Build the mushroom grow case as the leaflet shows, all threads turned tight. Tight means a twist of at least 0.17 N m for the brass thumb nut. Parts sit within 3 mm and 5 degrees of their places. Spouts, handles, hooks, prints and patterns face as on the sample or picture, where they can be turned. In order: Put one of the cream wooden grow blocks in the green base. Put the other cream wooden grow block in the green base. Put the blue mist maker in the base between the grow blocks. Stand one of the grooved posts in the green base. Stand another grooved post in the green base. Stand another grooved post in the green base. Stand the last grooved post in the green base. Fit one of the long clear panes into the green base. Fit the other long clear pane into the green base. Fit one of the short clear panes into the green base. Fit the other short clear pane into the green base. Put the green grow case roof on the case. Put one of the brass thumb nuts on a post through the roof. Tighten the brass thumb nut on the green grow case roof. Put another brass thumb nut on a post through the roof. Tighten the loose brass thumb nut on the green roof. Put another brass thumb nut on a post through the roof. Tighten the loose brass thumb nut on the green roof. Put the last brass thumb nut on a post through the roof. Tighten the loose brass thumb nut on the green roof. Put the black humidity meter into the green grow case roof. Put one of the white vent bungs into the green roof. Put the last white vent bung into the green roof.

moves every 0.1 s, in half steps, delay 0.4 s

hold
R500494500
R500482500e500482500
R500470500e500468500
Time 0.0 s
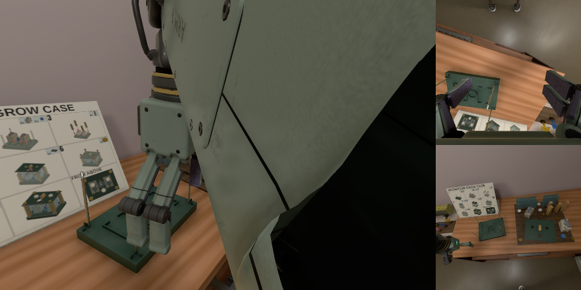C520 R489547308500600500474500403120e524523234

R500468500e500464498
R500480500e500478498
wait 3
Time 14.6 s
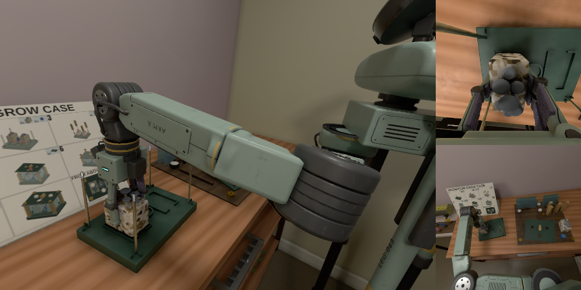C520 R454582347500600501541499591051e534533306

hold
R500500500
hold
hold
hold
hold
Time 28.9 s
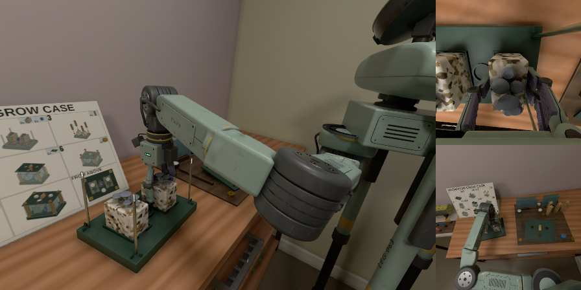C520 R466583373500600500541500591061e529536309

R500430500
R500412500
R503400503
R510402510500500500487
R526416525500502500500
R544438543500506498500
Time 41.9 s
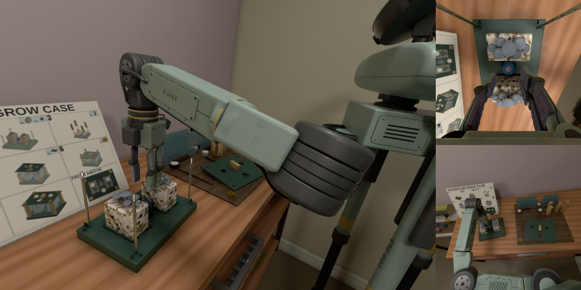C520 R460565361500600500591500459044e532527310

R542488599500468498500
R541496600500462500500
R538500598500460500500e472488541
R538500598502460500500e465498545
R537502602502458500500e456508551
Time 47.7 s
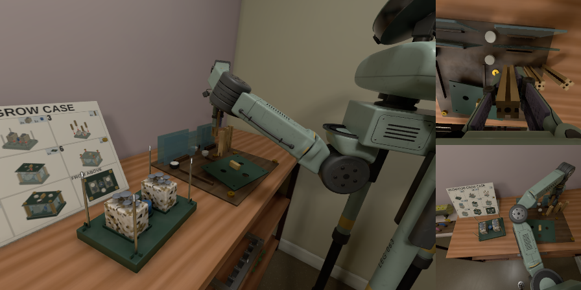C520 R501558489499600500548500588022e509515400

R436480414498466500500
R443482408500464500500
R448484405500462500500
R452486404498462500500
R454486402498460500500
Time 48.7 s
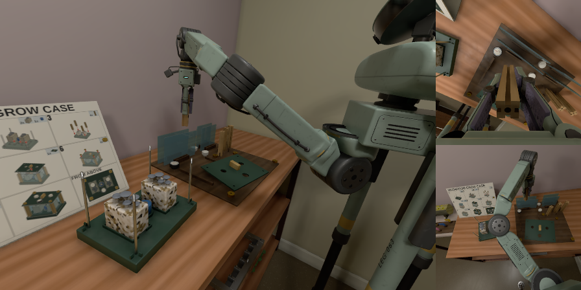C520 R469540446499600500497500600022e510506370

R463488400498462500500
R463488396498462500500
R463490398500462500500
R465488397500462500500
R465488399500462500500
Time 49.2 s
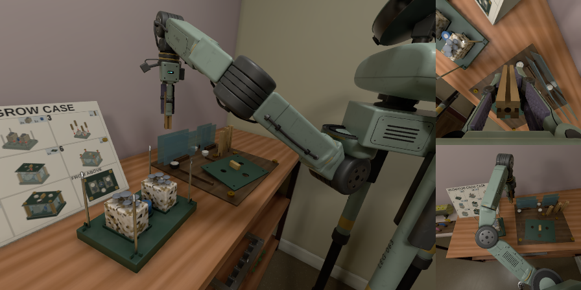C520 R459536418500600501462499592022e512508353

R463488400498462500500
R463488396498462500500
R465488397498464500500
R465488397498466500500
R463492398500472500500
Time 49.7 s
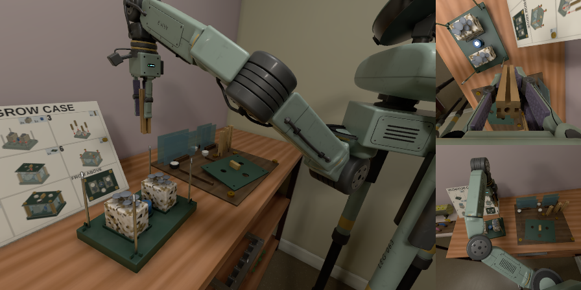C520 R449533390500600501432499573022e518507343

R463500400498480500500
R467512407498488502500
R472524422498492502500
R481532451
R489532478
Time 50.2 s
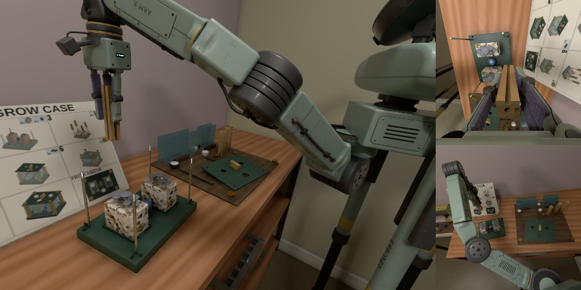C520 R440530362500600501412500547022e518508341

R497518495
R500506498
hold
hold
R500502502
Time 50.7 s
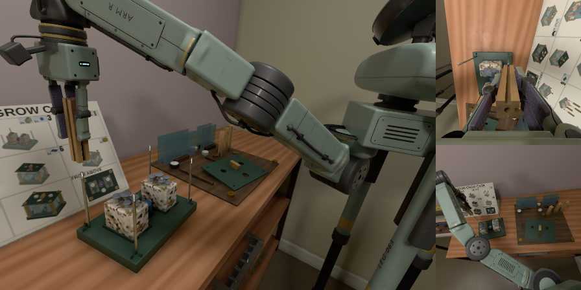C520 R434536344500600500409500541022e516512339

R500504502
R500508500
R498510500500500498500
R498510500
R500510502
R500512500
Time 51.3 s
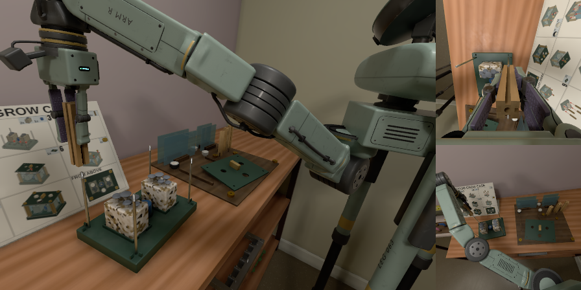C520 R434537345499600500409499541022e517512338

R500510500500500498500
R500510500
R500510502
R500512500
R500512500
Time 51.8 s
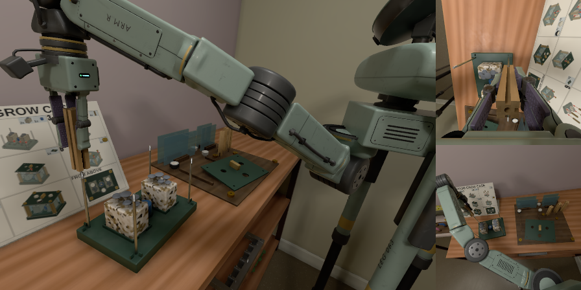C520 R433540345500600500409500541022e516513337

R500510500
hold
hold
R500500500
hold
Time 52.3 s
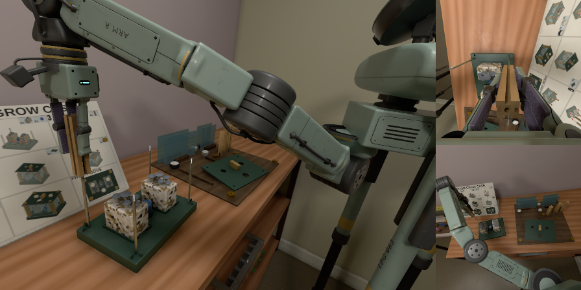C520 R433543345501600499409501541022e517515335

R500502500
R500518500
R500536500
R500550500
R498572500
R496592499
R500564500
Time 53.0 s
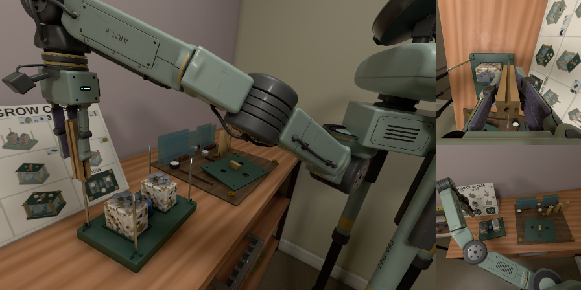C520 R434546345500600499409500541022e517515333

R502554502
R500558500
R500558500
R500550500
R500536500
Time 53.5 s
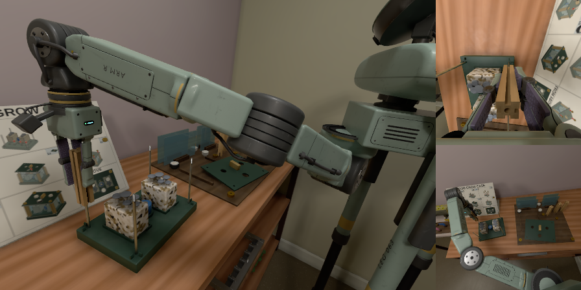C520 R434563345501600499409501541022e519523326

R500526500
R500520500
R500518500
R500510500
hold
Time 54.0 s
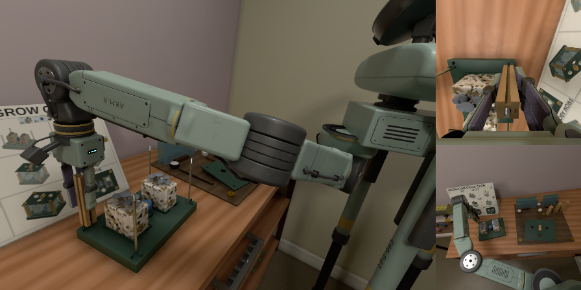C520 R433575345501600499409501541022e519528322

hold
R500500500500500500511
hold
hold
hold
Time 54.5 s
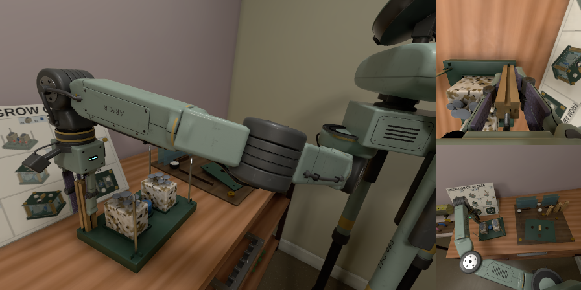C520 R433578345501600499409501541022e519529322

hold
hold
R500482500
R500458500
R500430500
R500410500
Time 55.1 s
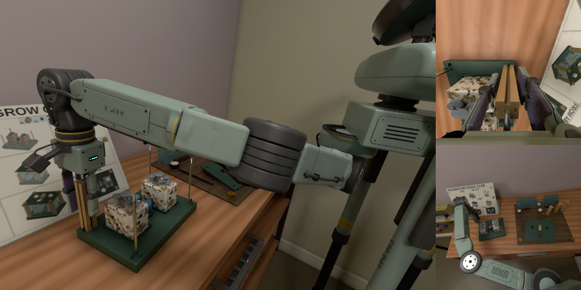C520 R433578345501600499409501541033e519529322

R500398502
R501400506
R510414518
R521430538
R535452564500504500500
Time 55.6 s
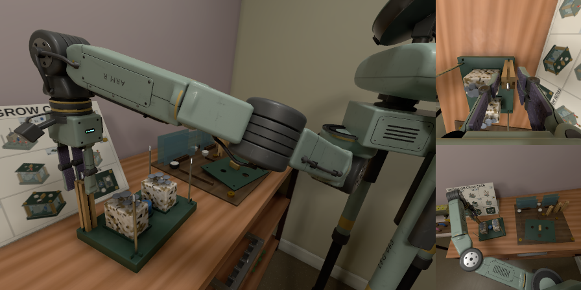C520 R433561345501600500409501541033e519523326

R545468584500508500500
R549486594500510500500
R553496599500514500500
R554504597500518500500
R555506599502524498500e498500502
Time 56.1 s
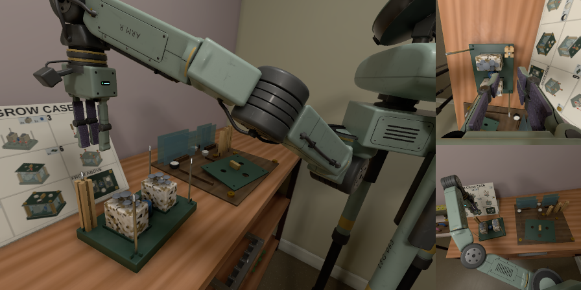C520 R440542358501600499410501544033e521512332

R555508599502528498500
R552508597502532500500
R554506597502534500500
R556506596502536498500
R554506595502538500500
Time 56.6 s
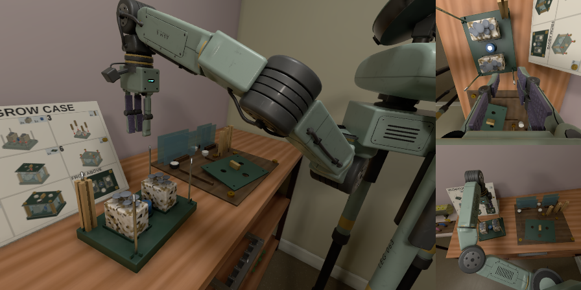C520 R453542382500600499418501557033e523509332

R554506597502538500500
R554506597500536500500
R556506596500538500500
R556506594502538498500
R553506593502536498500e471512556
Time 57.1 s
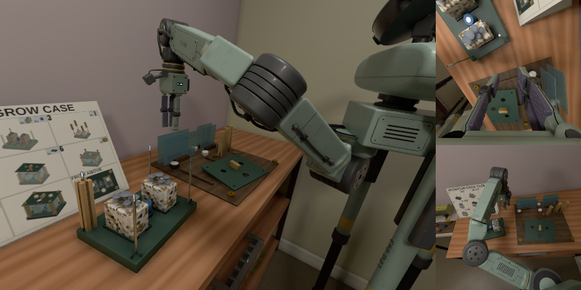C520 R468543408500600499442500581033e519508338

R556506596502536500500e459530566
R556506596502534500500e465528571
R556506596502532500500e476514577
R554506595500528500500
R556508596500524500500
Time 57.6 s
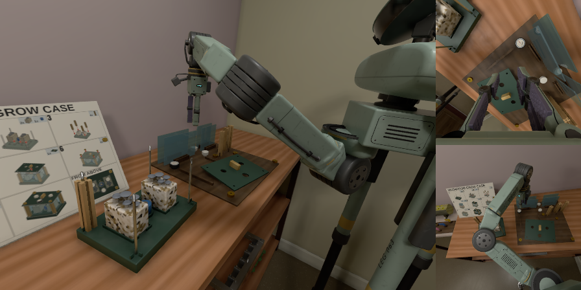C520 R482545434500600499473501596033e513509351

R556512596502520500500
R556516594502514500500
R555524592502510500500
R547536582502506500500
R539548565502504500500
